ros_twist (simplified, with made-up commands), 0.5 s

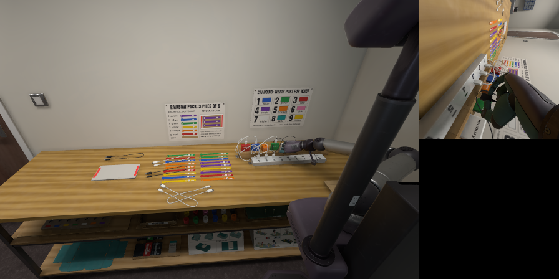R 668 10 101, 79 12 -61, -15 99 0, 5, tips 19 32 107, 19 59 109, 7 45 63, -10 43 56, -22 42 51. Base. Camera -391 468 823, 85 2 -52, 2 -100 0

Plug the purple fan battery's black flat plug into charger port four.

twist: {linear: {x: 0.013, y: 0.006, z: -0.004}, angular: {x: 0.01, y: -0.07, z: -0.01}}
gripper: {position: 0.000}
thumb: {thumb_x: 0.000, thumb_y: -0.018, thumb_z: 0.010}
index: {index_x: -0.003, index_y: 0.015, index_z: 0.012}
middle: {middle_x: 0.000, middle_y: 0.002, middle_z: -0.002}
ring: {ring_x: 0.000, ring_y: 0.000, ring_z: 0.000}
little: {little_x: -0.001, little_y: 0.000, little_z: -0.002}
cmd_vel: {linear: {x: 0.000, y: 0.000}, angular: {z: 0.000}}
